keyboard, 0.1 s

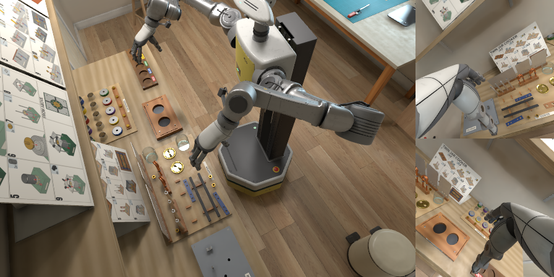R -355 867 1008, 0 100 0, -83 0 -55, 104, tips 9 -10 133, 25 112 135, 6 113 135, -11 113 131. L -58 774 417, 0 100 0, 84 0 55, 104, tips 9 10 133, 25 -112 135, 6 -113 135, -11 -113 131. Base. Camera 2061, -7 85 52, 100 8 0

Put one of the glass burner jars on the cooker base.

R> a3 r5 s20 q1 x8 thumb 0 2 -1 index 0 -3 -1 middle 0 -1 0 ring 0 -1 0
